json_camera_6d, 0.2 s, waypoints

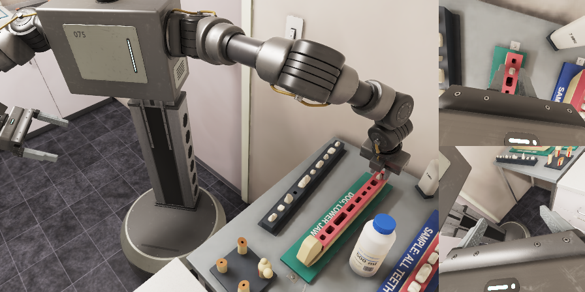R -425 -17 821, 86 26 43, 8 77 -64, 110. L 468 76 908, 30 54 79, 67 47 -57, 28. Base. Camera 764, -5 -75 -66
{"right": {"position": [-0.425, -0.017, 0.821], "rotation": [0.497, -0.585, -0.642, 0.083, 0.768, -0.635], "gripper": 0.110}, "left": {"position": [0.468, 0.076, 0.908], "rotation": [0.681, -0.697, 0.224, 0.670, 0.470, -0.575], "gripper": 0.028}, "base": [0.000, 0.000, 0.000]}

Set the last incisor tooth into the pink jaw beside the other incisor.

{"right": {"position": [-0.425, -0.017, 0.821], "rotation": [0.496, -0.585, -0.642, 0.083, 0.768, -0.636], "gripper": 0.110}, "left": {"position": [0.455, 0.058, 0.908], "rotation": [0.692, -0.689, 0.215, 0.657, 0.478, -0.583], "gripper": 0.028}, "base": [0.000, 0.000, -0.001]}
